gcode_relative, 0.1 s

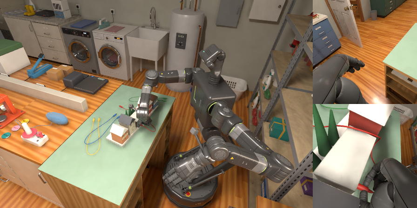R 449 -48 900, 33 -2 -94, -61 -77 -20, 3, tips 18 33 106, 19 57 108, 7 45 63, -11 43 55, -22 42 51. L 327 472 1132, 21 -35 -91, -86 -50 0, 96, tips 15 12 123, 21 -106 124, 4 -106 125, -13 -107 122, -28 -104 102. Base. Camera 489 897 1865, -12 -77 -63, -99 14 2

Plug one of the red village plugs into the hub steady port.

T1 G91 G1 X-1.6 Y-0.3 Z2.7 A0.0 B0.0 C0.0 S9.3
T1 M100 (thumb) 0.0 -2.7 -0.1
T1 M100 (index) -0.6 6.2 0.4
T1 M100 (middle) 0.0 -1.0 4.5
T1 M100 (ring) 0.2 -2.0 4.4
T1 M100 (little) -0.6 -2.0 2.7
